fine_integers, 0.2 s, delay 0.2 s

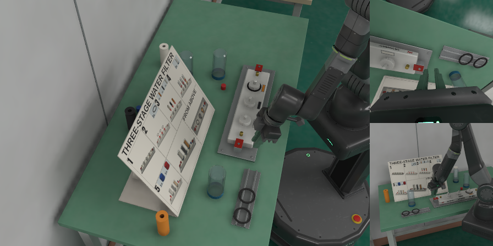R 452 -10 122, 27 -10 -96, 35 94 1, 15. Base. Camera 988 609 1248, -25 -56 -79, -91 41 -1
45246,-1049,12154,5025,28051,-667,1524,0,0,0

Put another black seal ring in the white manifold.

51890,8609,9793,7391,27338,-1173,1524,1,2,0
